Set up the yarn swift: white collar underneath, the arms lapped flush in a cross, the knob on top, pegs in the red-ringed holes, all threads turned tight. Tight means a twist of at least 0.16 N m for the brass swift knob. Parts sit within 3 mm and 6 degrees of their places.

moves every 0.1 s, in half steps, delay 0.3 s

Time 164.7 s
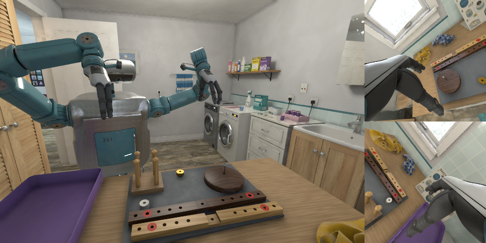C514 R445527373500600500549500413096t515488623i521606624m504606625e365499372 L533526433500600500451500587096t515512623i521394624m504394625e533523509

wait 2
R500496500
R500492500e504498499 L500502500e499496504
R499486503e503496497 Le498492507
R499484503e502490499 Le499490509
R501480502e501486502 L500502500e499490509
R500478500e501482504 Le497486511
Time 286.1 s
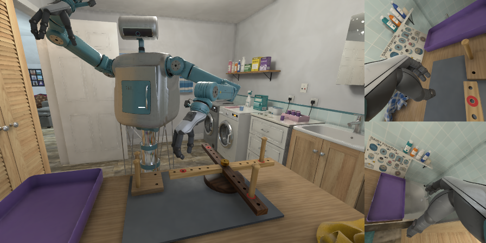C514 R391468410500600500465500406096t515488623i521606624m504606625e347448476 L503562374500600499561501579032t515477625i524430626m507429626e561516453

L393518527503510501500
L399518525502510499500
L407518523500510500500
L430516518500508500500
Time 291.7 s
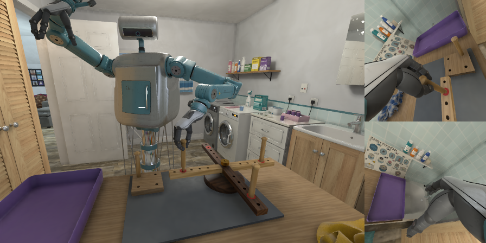C514 R391468410500600500465500406096t515488623i521606624m504606625e347448476 L505565393499600499572501569010t516465624i524441625m506441625e567514466

L500512500
L500512500
L500510500t500489497
L500508500
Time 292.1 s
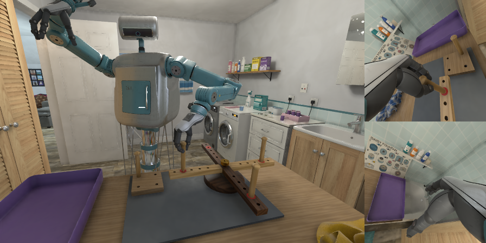C514 R391468410500600500465500406096t515488623i521606624m504606625e347448476 L505567393499600499572502569010t516465624i524441625m506441625e567515467

hold
hold
hold
hold
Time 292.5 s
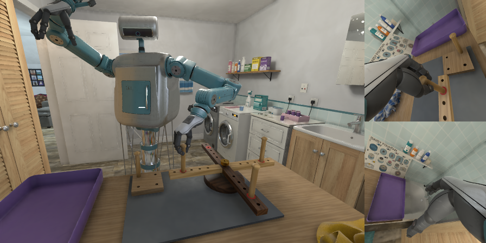C514 R391468410500600500465500406096t515488623i521606624m504606625e347448476 L505569393499600499572502569010t515466624i524441625m506441625e566516467

L500498500t500493498i499504499m500503499
Lt500499500i500501500m500501500
L500498500t500501500i500499500m500499500
L500496500t500502500i500499500m500498500
Lt500502500i500498500m500498500
L500496500t500502500i500497500m500497500
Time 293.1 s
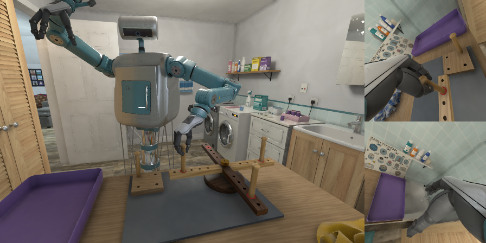C514 R391468410500600500465500406096t515488623i521606624m504606625e347448476 L505569393499600499572502569011t515467625i524440626m506440626e566516467

Lt500507500i500493500m500493500
L500496500t500508500i500491500m500491500
L500486500
L500472500
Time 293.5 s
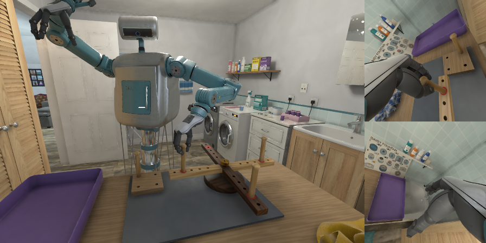C514 R391468410500600500465500406096t515488623i521606624m504606625e347448476 L505569393499600499572502569016t515469625i524438626m506438626e567515467

L497450503500504500500
L487436504500508500500
L456452507500520500500
L426480513500530500500
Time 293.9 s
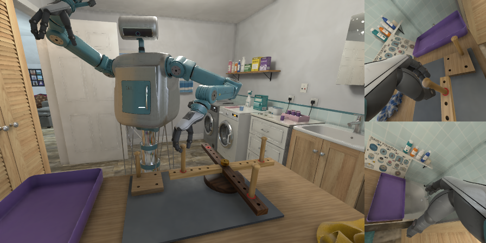C514 R391468410500600500465500406096t515488623i521606624m504606625e347448476 L505564393499600499572502569032t515476625i524430626m506429626e567514466

L421504514502532499500e487476443
L424514513502530499500e471528455
L421518514500532500500e454570460
L415522516500534500500
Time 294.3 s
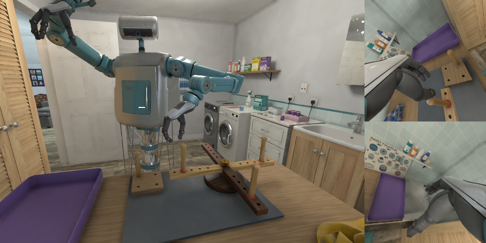C514 R392468410500600500465500406096t515488623i521606624m504606625e347448476 L497556394499600499581502559032t515476625i524429626m506429626e567507460

L411526515500536500500
L411530515500536500500
L416532514500534500500
L424532513500532500500
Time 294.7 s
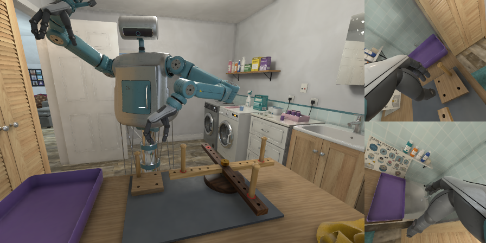C514 R392468410500600500465500406096t515488623i521606624m504606625e347448476 L478561398499600500593501536032t515476625i524429626m506429626e559517451

L443528512500526500500
L464522507500518500500
L482514503500510500500
hold
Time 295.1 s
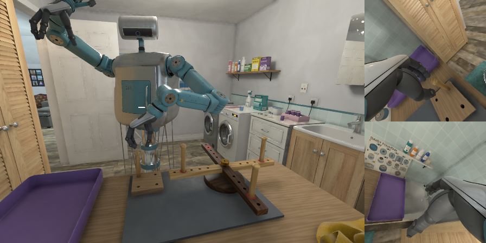C514 R391468410500600500465500406096t515488623i521606624m504606625e347447476 L463567401500600500599500514032t515476625i524429626m506429626e544529443

L500502500
hold
hold
L502512499500498500500
L502524499
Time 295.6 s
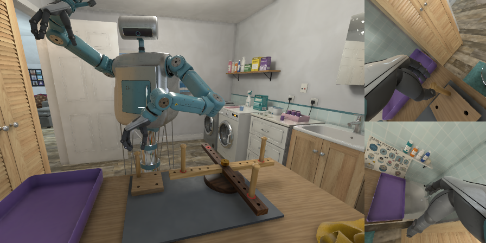C514 R391468410500600500465500406096t515488623i521606624m504606625e347448476 L458570402500600500600500505032t515476625i524429626m506429626e539532441

L501538502
L500546500
L500544500
L500532500
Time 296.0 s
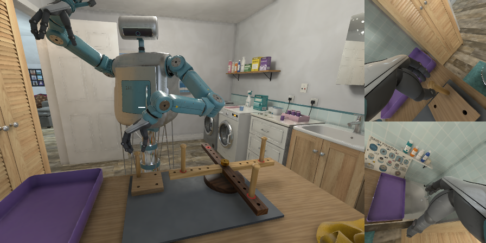C514 R391468410500600500465500406096t515488623i521606624m504606625e347448476 L458572402500600500600500506032t515476625i524429626m506429626e540533442

L500518500
hold
L500500500
hold
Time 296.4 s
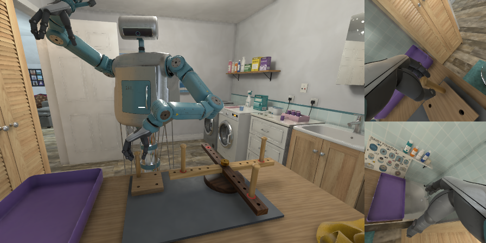C514 R391468410500600500465500406096t515488623i521606624m504606625e347448476 L458581402500600500600500506032t515476625i524429626m506429626e539535444

hold
Lt500493500i500506500m500506500
L500502500
Lt500493500i500506500m500506500
Lt500494500i500507500m500506500
Lt500495500i500506500m500506500
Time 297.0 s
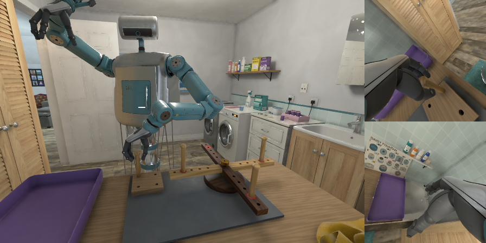C514 R391468410500600500465500406096t515488623i521606624m504606625e347448476 L458581402500600500600500506031t515476625i524430626m506430626e539536444

Lt500495500i500507500m500506500
Lt500494499i500507499m500506499
L500498500t500496499i499503499m500502499
L500486500t501492497i499503498m500503498
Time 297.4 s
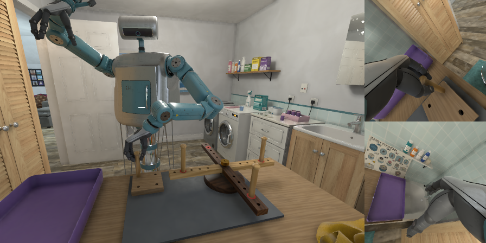C514 R391468410500600500465500406096t515488623i521606624m504606625e347448476 L458582402500600500600500506013t515467625i524439626m506439626e539536444

L504470501t502487496i498504498m500505497
L523456514t502486495i499506498
L546450527500502500500t501488496
L574458542500506500500
